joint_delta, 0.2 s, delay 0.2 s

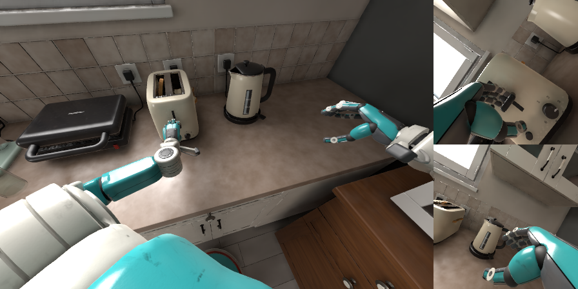R joints 115 56 -119 113 53 -2 76, 382 -45 262, 15 69 -71, 79 35 50, 45, tips 10 3 82, 14 58 83, 3 58 83, -8 59 80, -18 57 72. L joints -12 51 -11 118 -37 -66 89, 335 330 100, 54 43 -73, -57 -45 -69, 39, tips 10 -7 82, 14 -56 83, 2 -56 83, -9 -55 81, -18 -56 73. Torso joints 486. Camera 92 38 453, 56 32 -76, 50 -87 0

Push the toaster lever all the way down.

R500500500500500500500499t500501500m500500500r500500501l499501499 L504477484463467522521498t500500500i500502499m500502500r500500500l500500500
